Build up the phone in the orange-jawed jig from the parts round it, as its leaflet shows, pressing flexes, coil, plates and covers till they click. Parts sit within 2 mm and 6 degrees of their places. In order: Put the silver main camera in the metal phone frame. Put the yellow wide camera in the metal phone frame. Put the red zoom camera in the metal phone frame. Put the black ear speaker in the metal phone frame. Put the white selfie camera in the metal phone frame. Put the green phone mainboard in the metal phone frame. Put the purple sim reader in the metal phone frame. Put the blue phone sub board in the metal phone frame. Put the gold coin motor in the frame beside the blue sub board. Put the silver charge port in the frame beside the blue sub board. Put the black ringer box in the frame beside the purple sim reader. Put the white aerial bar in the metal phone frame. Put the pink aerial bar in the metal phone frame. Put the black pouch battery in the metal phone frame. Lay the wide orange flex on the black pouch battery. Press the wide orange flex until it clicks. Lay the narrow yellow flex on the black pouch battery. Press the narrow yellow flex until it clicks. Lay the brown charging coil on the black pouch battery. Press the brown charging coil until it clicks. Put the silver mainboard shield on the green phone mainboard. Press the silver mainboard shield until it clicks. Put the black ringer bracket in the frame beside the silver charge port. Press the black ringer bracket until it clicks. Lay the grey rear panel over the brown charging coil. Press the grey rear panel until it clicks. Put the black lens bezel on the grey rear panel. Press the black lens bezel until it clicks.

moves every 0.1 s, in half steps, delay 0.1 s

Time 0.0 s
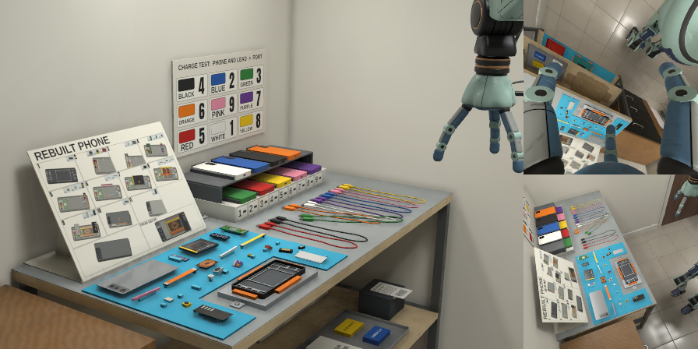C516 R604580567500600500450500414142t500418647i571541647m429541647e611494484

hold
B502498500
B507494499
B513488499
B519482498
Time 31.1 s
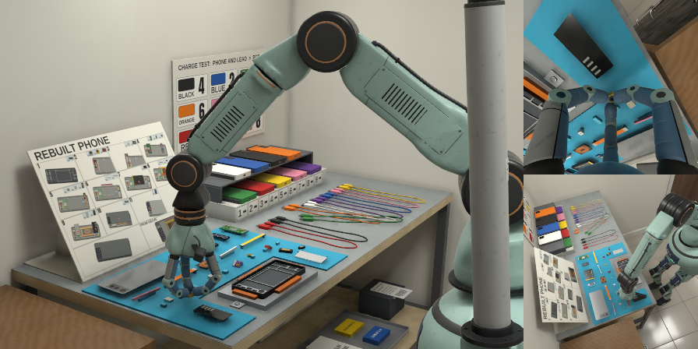C516 R472650567500600496402500518010t500487633i512506633m488507632e535525560

R593494536484488500500
R596500535484486500500
R586502532484486500500
R566506525487490500500
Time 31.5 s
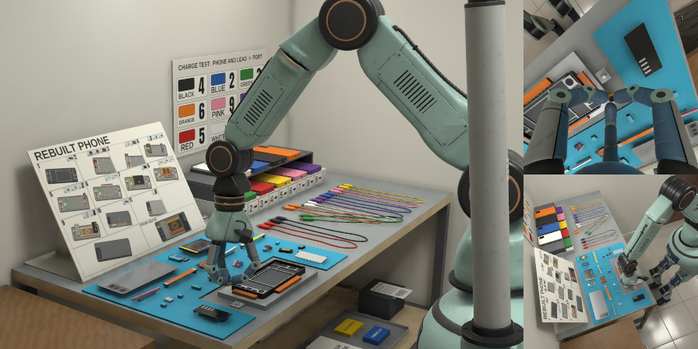C516 R492649574500599485400501509010t500487633i512506633m488507632e544518567

R544510517490492499500
R523508507
R507504501
hold
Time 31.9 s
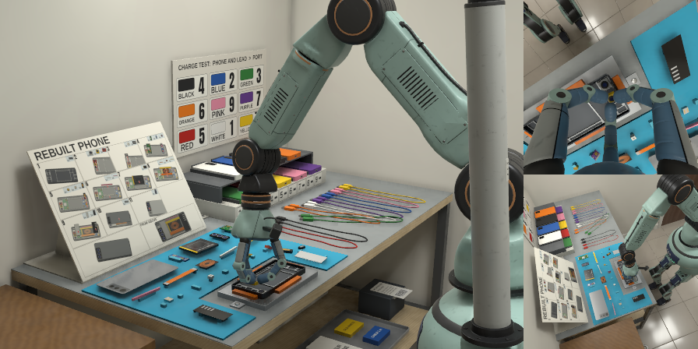C516 R500650577500598479400501504010t500487633i512506633m488507632e546518570

hold
hold
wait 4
R500506500
R500514500499500502500
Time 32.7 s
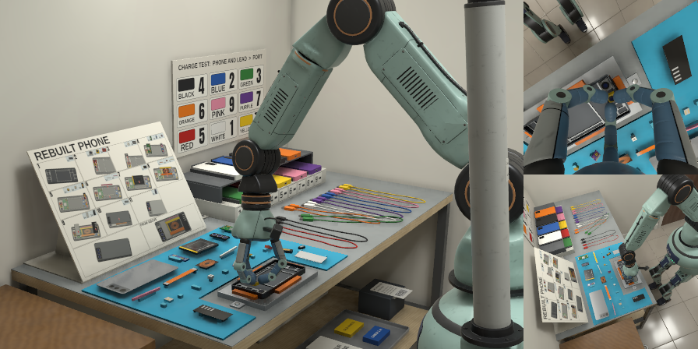C516 R500651577501598479400502504010t500487633i512506633m488507632e546518570

R499514502
R499512502500500500500
R500510500
R500506500
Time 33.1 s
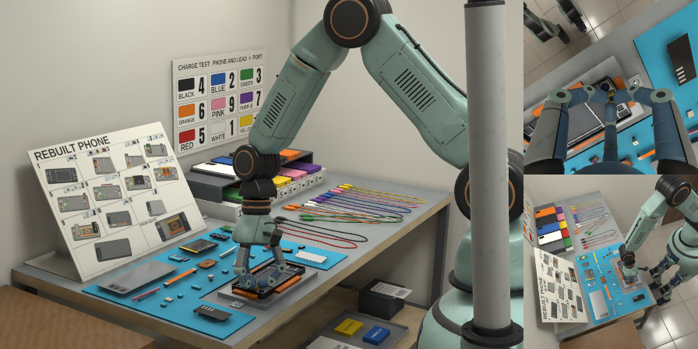C516 R500654577501598479400501504010t500487633i512506633m488507632e544520571

R499502502
hold
R499502502
R500502503
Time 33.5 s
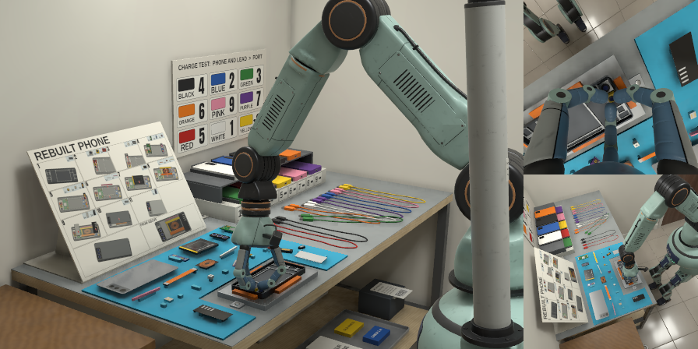C516 R500654577501598479400501504010t500487633i512506633m488507632e544520571

hold
hold
hold
Ri497499499m502499499
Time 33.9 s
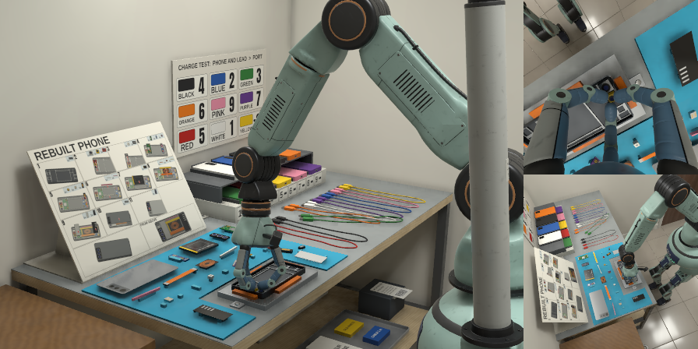C516 R500654578500598479400501504010t500487633i512506633m489507632e544520572

Rt500501500i499500500m501500500
Rt500499500i501501500m499501500
R499498502t500496500i503502500m497502500
R499496502m497501500
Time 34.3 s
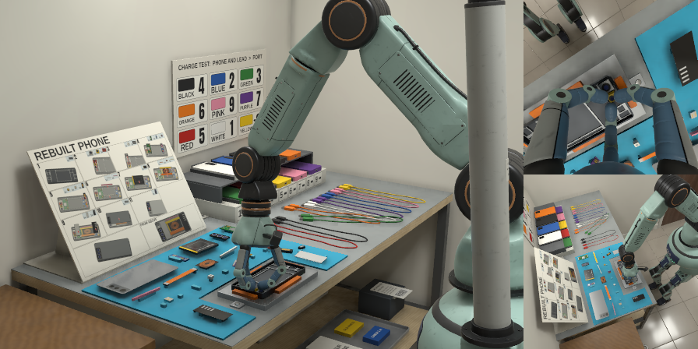C516 R500654578500598479400501504013t500486633i513507633m488508632e544520572

Ri501501500
hold
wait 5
R502476504
R503456515503500500500t500498500i501501500m499501500
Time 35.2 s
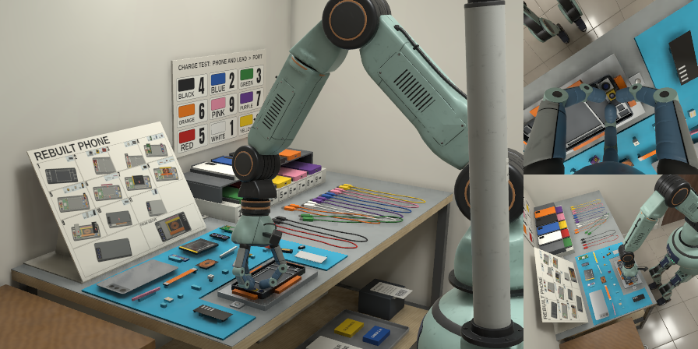C516 R500653578501598479400501504017t500484633i514508633m486508632e545519571

R506462548506502500500
R510484583506502500500t500499500m499501500
R511494604508502499500
R512500605511502499500
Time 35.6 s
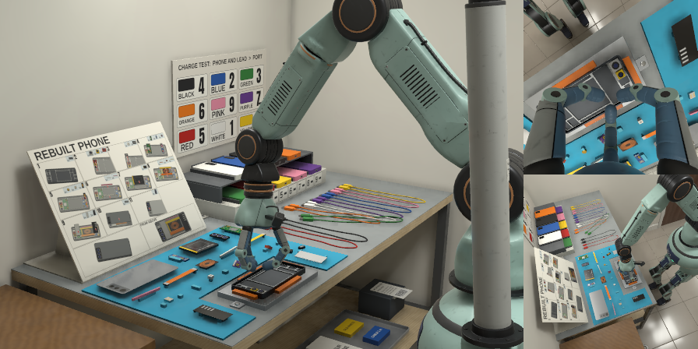C516 R501646591500598482400501505019t500482633i515509633m485509632e549518576

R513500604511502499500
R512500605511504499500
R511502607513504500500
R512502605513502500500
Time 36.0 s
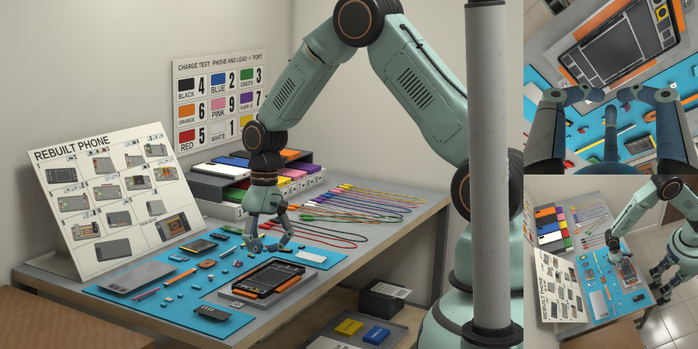C516 R504646615500599490400501508020t500482633i515509633m485509632e551521584

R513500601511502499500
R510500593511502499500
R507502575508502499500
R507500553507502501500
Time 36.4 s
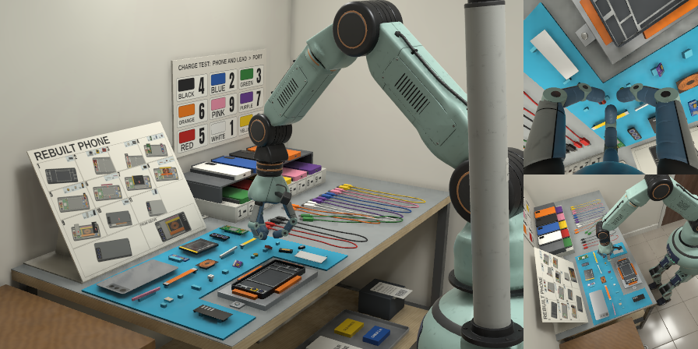C516 R506646637500600497400500509020t500482633i515509633m485509632e552527592

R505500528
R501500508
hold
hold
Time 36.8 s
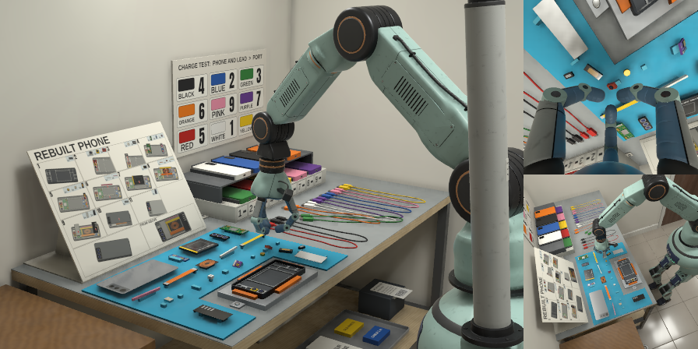C516 R507647642499600499400499510020t500482633i515509633m485509632e552527594

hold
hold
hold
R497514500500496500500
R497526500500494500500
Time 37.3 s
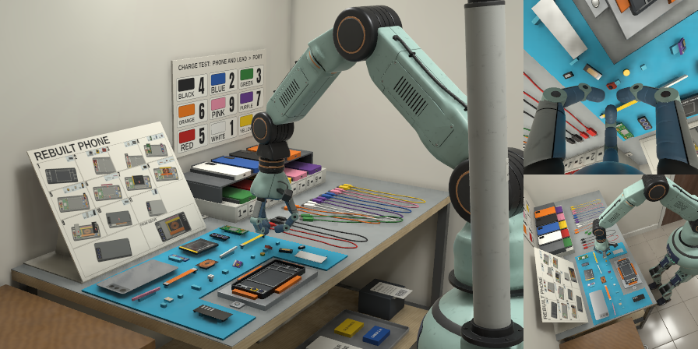C516 R506648642499600500400499509020t500482633i515509633m485509632e552528594

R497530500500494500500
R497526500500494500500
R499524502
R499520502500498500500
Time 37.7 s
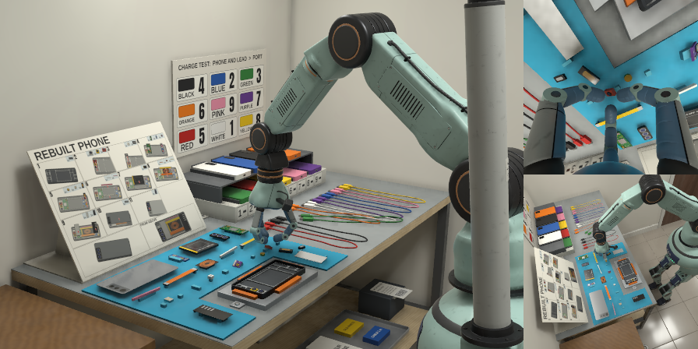C516 R506654642500600500400500505020t500482633i515509633m485509632e550532596

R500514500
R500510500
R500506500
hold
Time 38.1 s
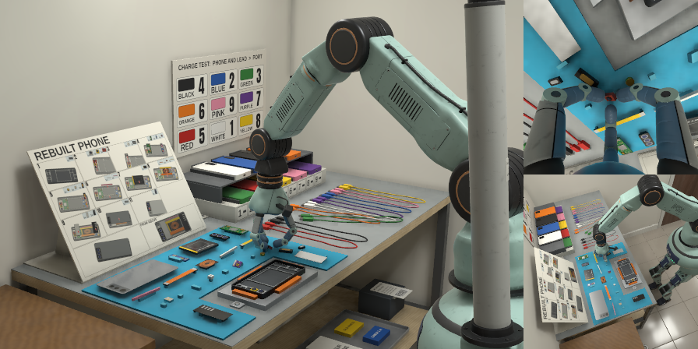C516 R506656642500600500400500504020t500482633i515509633m485509632e549533596

R503500503
R505500507
R506500511
R505500510
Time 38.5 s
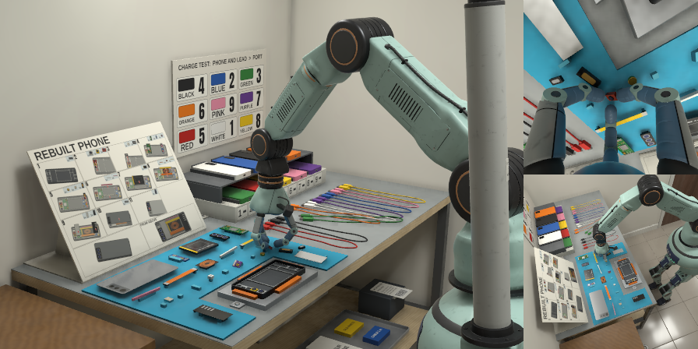C516 R507656643499600500400500504020t500482633i515509633m485509632e549533597

R503500505
hold
R500498497
hold
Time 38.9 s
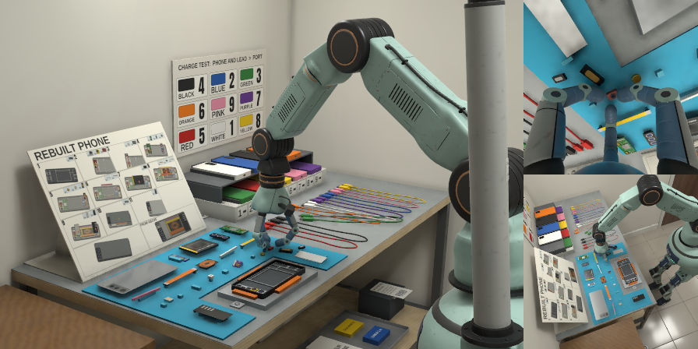C516 R507656644499600500400500504020t500482633i515509633m485509632e550533597

R498498499
hold
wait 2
R500490500500494500500
R500480500500486500500t500501500i499499500
